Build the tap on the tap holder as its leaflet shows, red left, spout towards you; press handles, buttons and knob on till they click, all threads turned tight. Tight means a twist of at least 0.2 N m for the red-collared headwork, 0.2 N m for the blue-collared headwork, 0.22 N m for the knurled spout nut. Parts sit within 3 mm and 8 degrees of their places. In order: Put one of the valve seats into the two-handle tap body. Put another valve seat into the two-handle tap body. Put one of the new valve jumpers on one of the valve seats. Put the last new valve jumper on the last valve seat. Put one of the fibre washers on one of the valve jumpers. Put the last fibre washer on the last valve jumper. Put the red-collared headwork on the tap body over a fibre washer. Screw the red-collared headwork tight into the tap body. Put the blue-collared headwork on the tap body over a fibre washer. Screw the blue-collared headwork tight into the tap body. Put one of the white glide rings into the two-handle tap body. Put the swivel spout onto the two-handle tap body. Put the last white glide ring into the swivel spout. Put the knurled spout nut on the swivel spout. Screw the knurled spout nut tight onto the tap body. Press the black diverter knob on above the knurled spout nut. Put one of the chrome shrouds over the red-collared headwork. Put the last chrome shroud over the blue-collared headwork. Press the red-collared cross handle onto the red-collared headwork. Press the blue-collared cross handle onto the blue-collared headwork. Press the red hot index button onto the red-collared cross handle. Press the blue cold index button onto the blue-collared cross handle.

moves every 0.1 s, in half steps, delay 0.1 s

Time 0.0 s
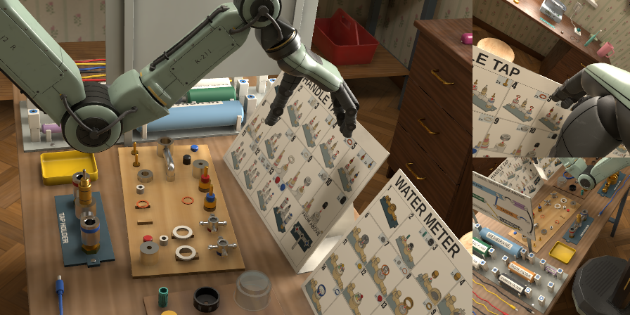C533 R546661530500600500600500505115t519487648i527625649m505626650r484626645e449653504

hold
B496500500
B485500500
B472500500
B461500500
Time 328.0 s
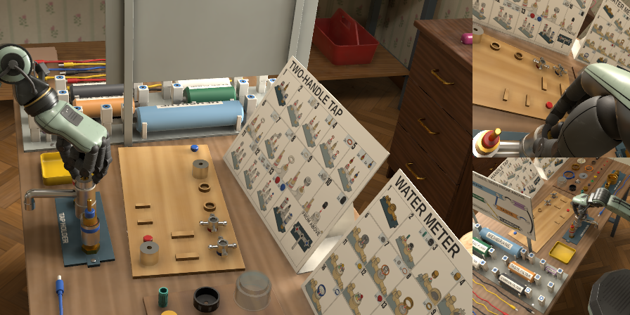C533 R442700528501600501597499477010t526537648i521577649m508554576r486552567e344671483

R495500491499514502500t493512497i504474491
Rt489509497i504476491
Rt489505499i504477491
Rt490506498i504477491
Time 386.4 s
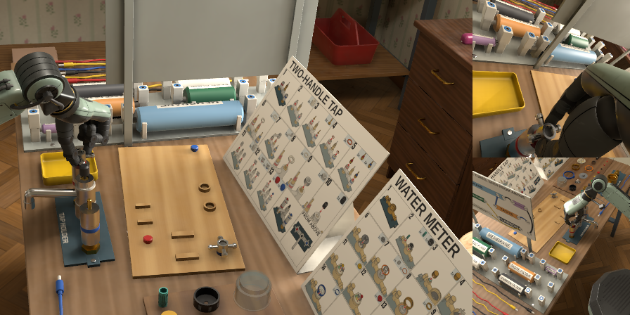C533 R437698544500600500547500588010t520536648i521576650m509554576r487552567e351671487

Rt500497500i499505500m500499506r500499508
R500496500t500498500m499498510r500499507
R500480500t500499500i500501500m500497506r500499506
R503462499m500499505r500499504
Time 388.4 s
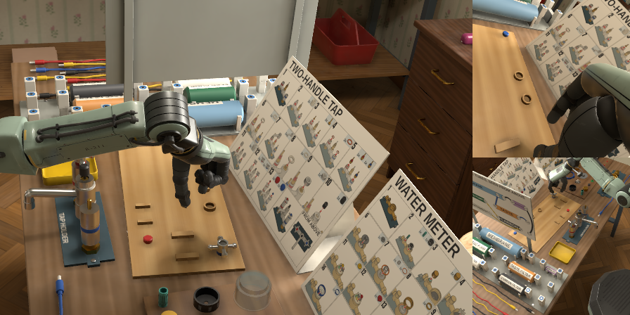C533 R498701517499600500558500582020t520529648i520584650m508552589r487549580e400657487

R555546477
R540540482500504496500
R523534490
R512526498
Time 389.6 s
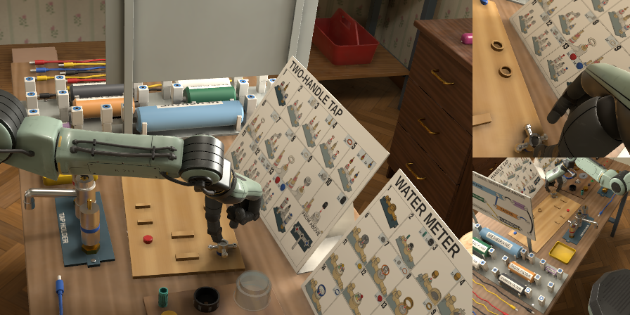C533 R512716512500600500557500582020t520529648i520584650m508552589r487549580e414648485

R500528500
R498524499
R500518500
R500514500t500504500i500497500
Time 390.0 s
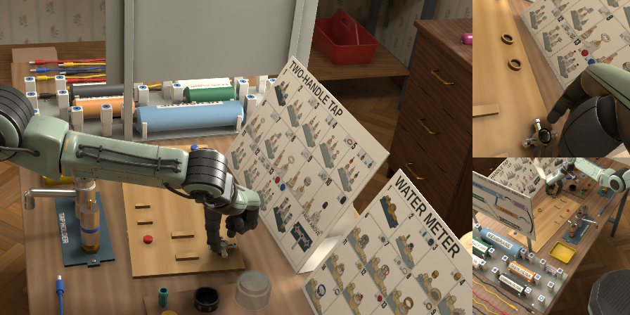C533 R512722512500600500554500584020t520529648i520584650m508552589r487549580e416646485

R500510500
R500506500
Rt500503500i500497500
Ri500497500
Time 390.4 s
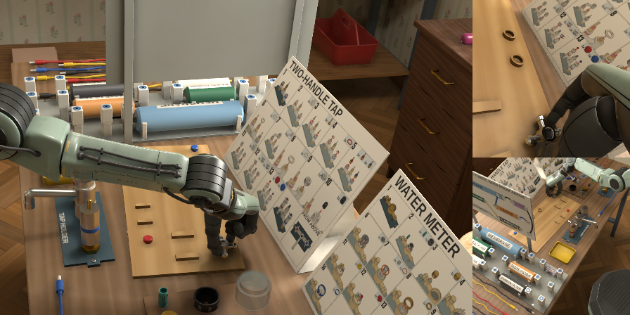C533 R512724512500600500554500584015t520533648i520581650m508552589r487549580e416646485

Rt500503500i500497500
Rt500503500i500497500
Rt500503500i500497500
Rt499503500i500496500
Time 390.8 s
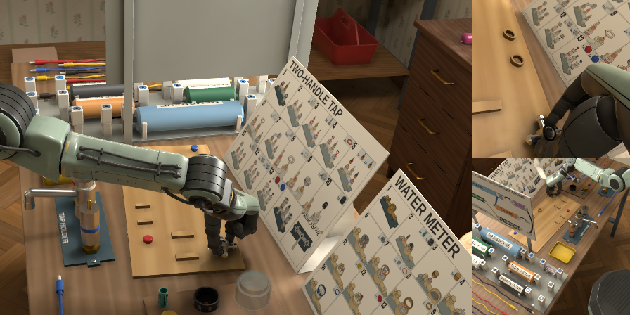C533 R512724512500600500554500584011t520536648i521578650m508552589r487549580e416646485

Rt500503500
Rt500498500i501496500
Rt501505499i501494499r500500499
Rt502519494i503482494m500500497r500500497
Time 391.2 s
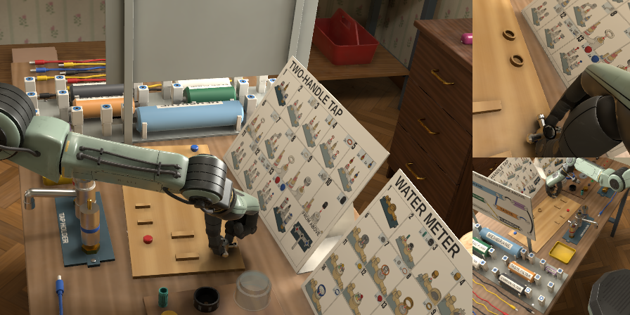C533 R512724512500600500554500584009t520536649i521574650m508553589r487549580e416646485

Rt504532488i505472488m500500496r500500496
Rt504534486i506470486
Rt504534486i505469486m500500496r500500497
R500496500m500500496r500500497
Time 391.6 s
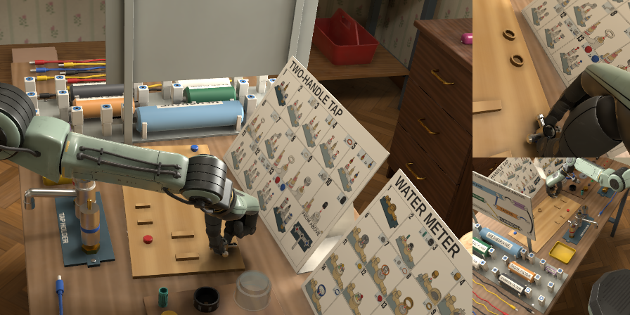C533 R512724512500600500554500584005t519539648i521573649m508553585r487549576e416646485

R498484499m500500496r500500497
R494468500m500500496r500500497
R481454499500498500500m500500496r500501497
R466446499
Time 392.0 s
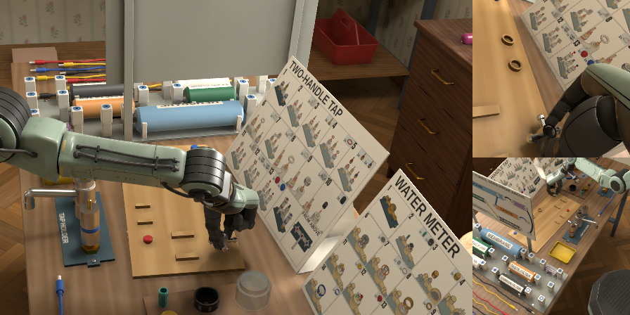C533 R511719512500600500554500584005t519539648i521573649m508553580r487549572e414648485

R451446497500498500500m500500497r500501497
R439452497
R430456497499498502500m500501498r500501497
R424456497499496502500
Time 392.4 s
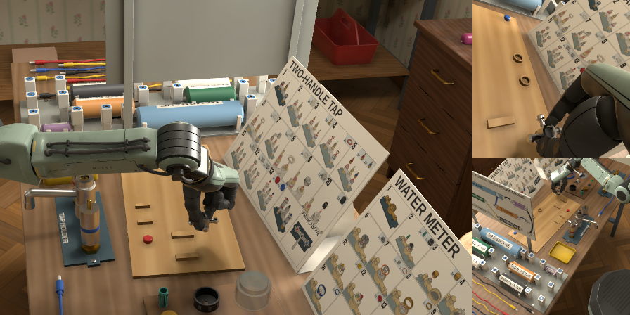C533 R499707511501600500553499585005t519539648i521573649m508553577r487550569e403656485

R415458496501496503500
R409460495501496503500
R406464496
R405468495498496504500
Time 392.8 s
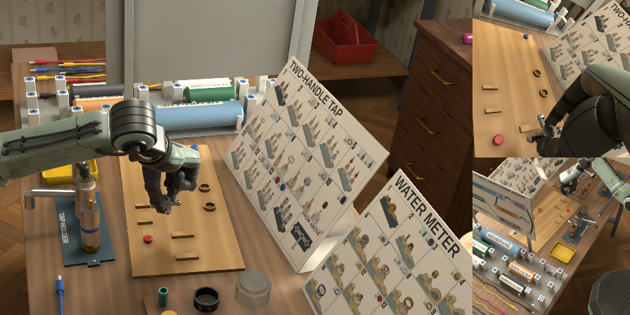C533 R477696510502600500551499586005t519539648i521573649m508554576r487551567e384665485

R405470495500496504500
R406476496501496503500
R413482497
R425490498
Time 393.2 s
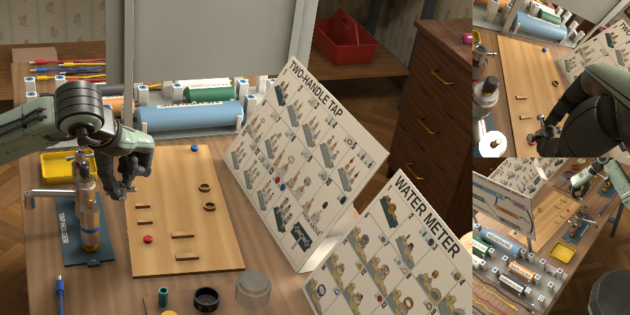C533 R457691509502600500549499587005t519539648i521573649m508554576r487551567e368670485

R441498497500496504500
R461506499t506533487r500501500
R478510500
R492508499
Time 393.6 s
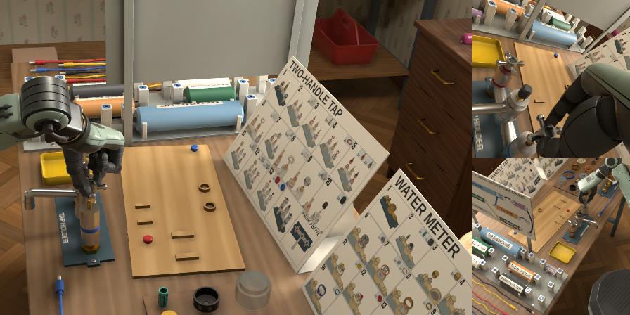C533 R447691508500600500547500588005t520539648i521573649m508554576r487552567e360671485

R498502499
hold
hold
R500500500500502500500
R500502500500504500500
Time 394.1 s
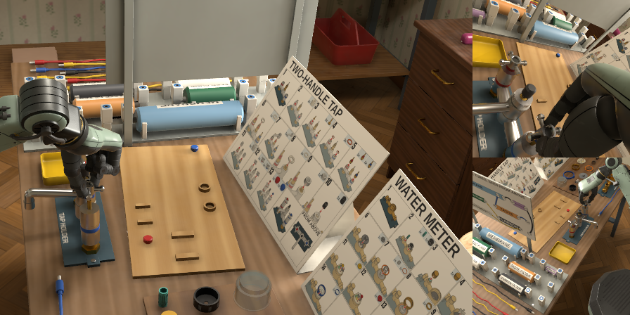C533 R447692508500600500547500588005t520539648i521573649m508554576r487552567e359671485

R500504500500506500500
R498508499
R498510499
R500512500
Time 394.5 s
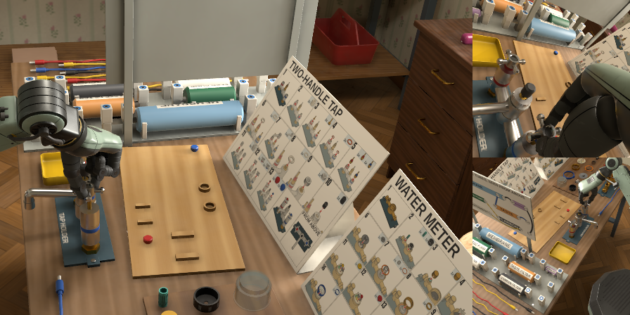C533 R447693508500600500550500587005t520539648i521573649m508554576r487552567e358671485

R502510501
R500510500
R500510500
R500512500
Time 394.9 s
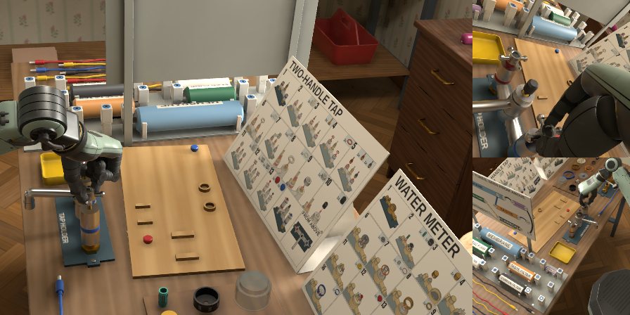C533 R447696508500600500550500587005t520539648i521573649m508554576r487552567e357671486

R500510500
R499508502
R499508502
R497508501
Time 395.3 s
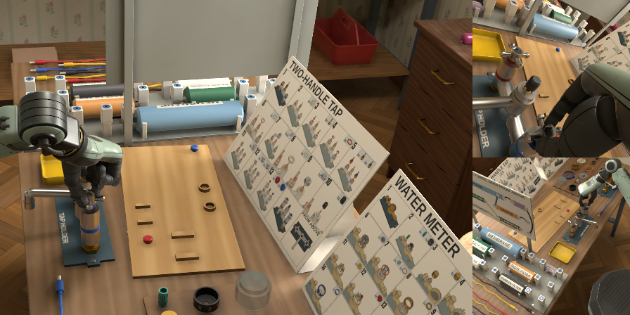C533 R447697508500600500550500587005t520539648i521573649m508554576r487552567e356671486

R497508501
R499510502
R499512502
R499514502
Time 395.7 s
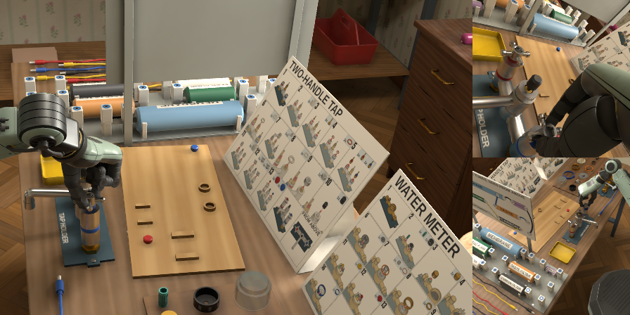C533 R447698508500600500550500587005t520539648i521573649m508554576r487552567e356671486

R499518502
R499520502
R497522501t503533486
R499524502
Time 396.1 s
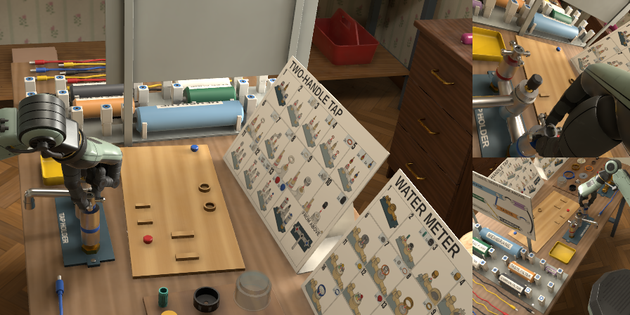C533 R447698508501600500550499587005t520539648i521573649m508554576r487552567e356671486

R499526502
R499526502
R499528502
R504502502500500500500
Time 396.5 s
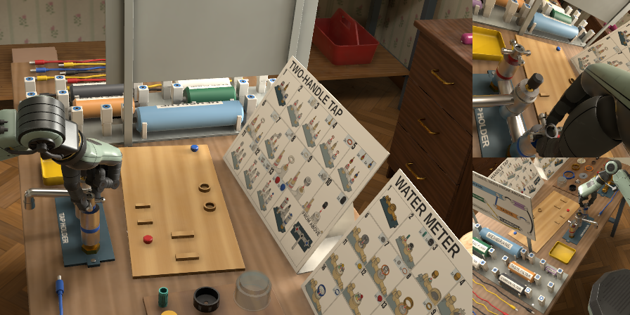C533 R447699508501600501550499586005t520539648i521572649m508554576r487552567e355671486

R502500501499500502500
hold
hold
hold
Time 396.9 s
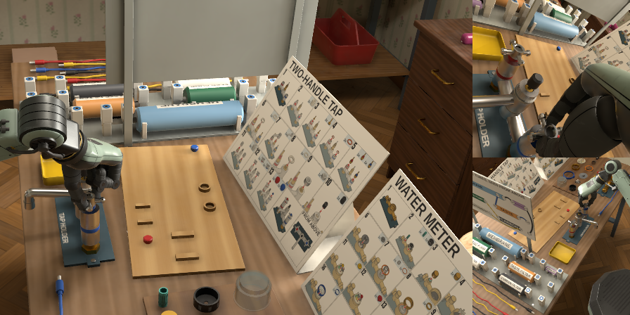C533 R447699508500600500550500586006t520538648i521572649m508554576r487552567e356671486

hold
R499498502
R497494501
hold
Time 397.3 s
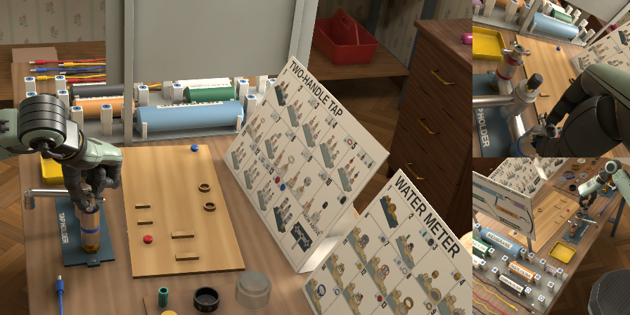C533 R447699508500600500550500586006t520538648i521572649m508554576r487552567e355671486

hold
R498498499
hold
hold
